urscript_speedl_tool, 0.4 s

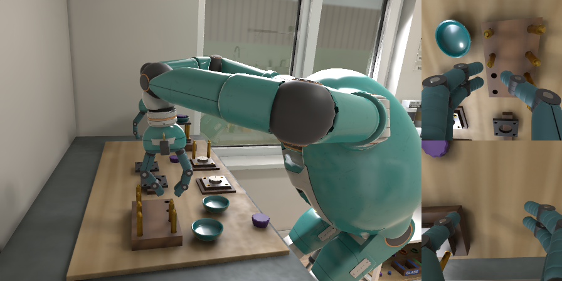R -215 317 1137, 1 100 0, -97 1 -24, 86, tips 0 -52 146, 12 51 147, -12 51 147. L -78 293 615, 10 100 1, -99 10 -11, 22, tips 0 20 146, 12 -19 147, -12 -18 147. Base. Camera 407, 1 28 96, 100 -5 0

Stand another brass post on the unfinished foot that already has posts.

speedl(in_tool([0.000, 0.000, 0.000, 0.00, 0.00, 0.00]), a=5) # right
rq_move(80) # right
set_thumb([0.000, 0.000, 0.000]) # right
set_index([0.000, 0.000, 0.000]) # right
set_middle([0.000, 0.000, 0.000]) # right
speedl(in_tool([-0.001, -0.006, 0.015, 0.00, 0.00, 0.00]), a=5) # left
rq_move(211) # left
set_thumb([0.000, 0.000, 0.000]) # left
set_index([0.000, 0.000, 0.000]) # left
set_middle([0.000, 0.000, 0.000]) # left
set_base([0.000, 0.000, 0.000])
